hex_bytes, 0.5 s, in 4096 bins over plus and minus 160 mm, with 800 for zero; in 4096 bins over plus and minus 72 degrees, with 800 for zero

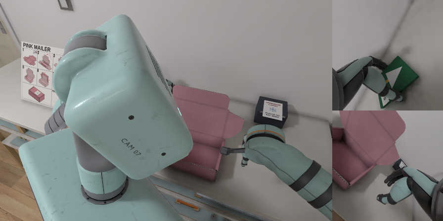R 224 538 384, 0 100 0, 34 0 94, 34, tips 13 16 105, 17 63 106, 3 63 105. L -12 680 888, 1 100 1, -77 2 -63, 73, tips 13 5 104, 18 -79 105, 3 -81 105. Base. Camera 691, -2 67 75, 100 3 0

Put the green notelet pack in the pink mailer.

80080080080080080092F8008008008008008008008008008008008008008008004F180C6CB8087F4895829800843805800800800
